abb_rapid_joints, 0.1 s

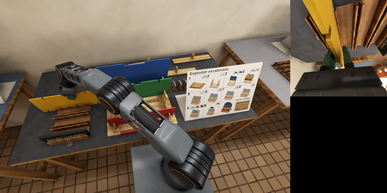R joints -44 62 46 15 60 126, 508 491 126, -1 31 -95, -100 -3 0, 24. Torso joints 462. Base. Camera 12 155 720, 57 -10 -81, -17 -99 0
MoveAbsJ [-43.9,62.4,46.4,15.1,59.8,126.1], vmax, fine, tool0;
g_MoveTo 23.9;
Set_torso [462.0];
Set_base [0.0,0.0,0.0];

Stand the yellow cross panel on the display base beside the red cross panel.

MoveAbsJ [-43.9,62.5,46.1,15.1,60.0,126.2], vmax, fine, tool0;
g_MoveTo 0.0;
Set_base [-0.2,0.0,0.0];
